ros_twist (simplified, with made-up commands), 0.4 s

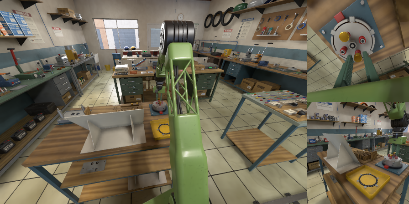R 812 -215 96, 0 0 -100, 48 88 0, 28. Base. Head -22 32. Camera 23 161 623, 78 -31 -54, -37 -93 0

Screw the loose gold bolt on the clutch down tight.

twist: {linear: {x: 0.000, y: 0.000, z: 0.000}, angular: {x: 0.00, y: 0.00, z: 0.01}}
gripper: {position: 0.000}
cmd_vel: {linear: {x: 0.000, y: 0.000}, angular: {z: 0.000}}
head: {pan: 0.00, tilt: 0.00}
